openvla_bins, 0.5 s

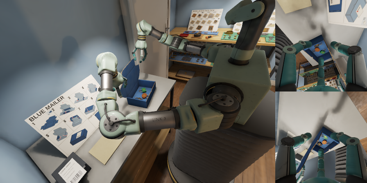R 18 -259 1005, -8 88 48, 93 24 -29, 60, tips 0 -38 146, 33 19 146, -33 19 147. L -108 -7 746, 12 53 84, -96 -15 23, 60, tips 0 38 146, 33 -19 146, -33 -19 146. Base. Camera 677, -13 -75 -65

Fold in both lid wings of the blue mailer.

128 128 128 128 128 128 109 128 128 128 128 128 128 128 128 128 123 126 130 129 133 135 107 128 128 128 128 128 128 128 128 128 128 128 128
